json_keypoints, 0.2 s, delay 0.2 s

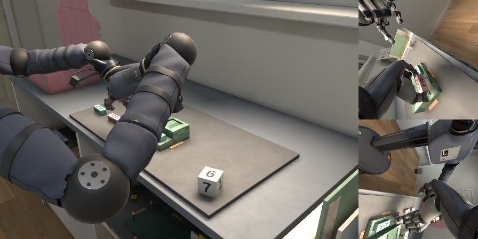R 453 -213 174, 33 59 -74, -87 50 1, 41, tips 15 8 124, 15 85 125, 6 44 74, -10 40 66, -21 39 60. L 548 -112 73, 37 -14 -92, 17 98 -8, 33, tips 15 -13 124, 15 -78 125, 6 -45 63, -10 -43 56, -22 -41 51. Camera 79 -845 487, 58 68 -44, 75 -66 -2
{"right": {"points": [413.1, -283.3, 262.5, 479.2, -228.2, 173.5, 426.5, -197.8, 173.9], "thumb": [14.9, 8.2, 124.4], "index": [14.9, 84.5, 125.3], "middle": [6.3, 43.5, 74.1], "ring": [-9.7, 40.0, 66.3], "little": [-20.9, 38.7, 59.8]}, "left": {"points": [503.1, -95.0, 182.8, 552.7, -85.5, 70.7, 543.4, -137.9, 74.9], "thumb": [15.2, -13.0, 124.2], "index": [14.7, -78.0, 125.2], "middle": [6.2, -44.7, 62.8], "ring": [-10.0, -43.3, 55.7], "little": [-21.9, -41.4, 50.7]}}

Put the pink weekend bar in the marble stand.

{"right": {"points": [413.0, -283.1, 262.6, 479.2, -228.0, 173.6, 426.4, -197.6, 174.0], "thumb": [15.0, 8.4, 124.4], "index": [14.9, 84.7, 125.3], "middle": [6.3, 43.5, 73.3], "ring": [-9.8, 40.0, 66.0], "little": [-20.6, 38.6, 59.8]}, "left": {"points": [507.3, -103.4, 177.4, 551.3, -94.5, 64.5, 551.0, -132.7, 67.9], "thumb": [16.4, -36.6, 120.2], "index": [17.3, -55.3, 120.3], "middle": [6.2, -44.8, 62.7], "ring": [-10.1, -43.6, 55.6], "little": [-21.1, -40.6, 51.4]}}
